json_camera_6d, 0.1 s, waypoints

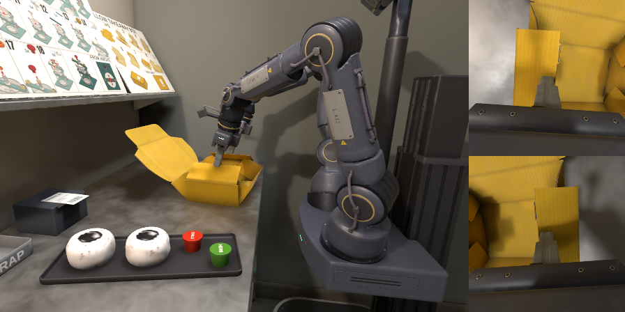R -12 -23 1071, -34 93 15, 22 -8 97, 0. L -54 21 894, -28 86 43, 22 -37 90, 0. Base. Camera 365, 3 -97 -24
{"right": {"position": [-0.012, -0.023, 1.071], "rotation": [-0.916, -0.360, 0.176, 0.217, -0.079, 0.973], "gripper": 0.000}, "left": {"position": [-0.054, 0.021, 0.894], "rotation": [-0.934, -0.345, 0.090, 0.225, -0.374, 0.900], "gripper": 0.000}, "base": [0.000, 0.000, 0.000]}

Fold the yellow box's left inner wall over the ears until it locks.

{"right": {"position": [0.008, -0.044, 1.159], "rotation": [-0.928, -0.337, 0.162, 0.224, -0.155, 0.962], "gripper": 0.000}, "left": {"position": [-0.068, 0.027, 0.834], "rotation": [-0.931, -0.340, 0.132, 0.223, -0.247, 0.943], "gripper": 0.000}, "base": [0.001, -0.001, 0.000]}
